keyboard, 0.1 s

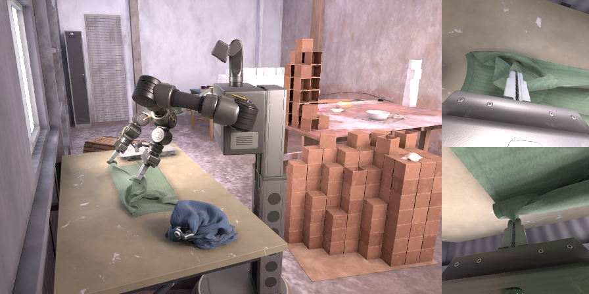R -629 606 1874, -61 76 -24, 37 0 -93, 3. L -367 550 1453, -50 84 -21, -39 0 92, 3. Base. Camera 1467, 0 27 96, 100 0 0

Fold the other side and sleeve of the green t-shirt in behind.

R> a3 r5 s1 x3 L> a9 r13 s3 x3
